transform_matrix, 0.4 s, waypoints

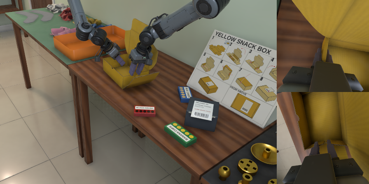R 144 -90 74, -10 31 -95, 99 -9 -13, 29. L 200 121 27, 61 -6 -79, -10 -100 1, 14. Base. Camera -537 -1030 666, 51 68 -52, 81 -58 4
right matrix: 0.123 0.988 -0.097 0.144 0.948 -0.087 0.308 -0.090 0.295 -0.130 -0.947 0.074; gripper: 0.029
left matrix: 0.789 -0.098 0.606 0.200 -0.075 -0.995 -0.064 0.121 0.609 0.005 -0.793 0.027; gripper: 0.014
base: 0.000 0.000 0.000

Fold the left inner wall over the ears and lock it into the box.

right matrix: 0.122 0.988 -0.097 0.144 0.948 -0.088 0.304 -0.091 0.292 -0.129 -0.948 0.071
left matrix: 0.728 -0.098 0.679 0.204 -0.071 -0.995 -0.068 0.120 0.682 0.001 -0.731 0.016; gripper: 0.009
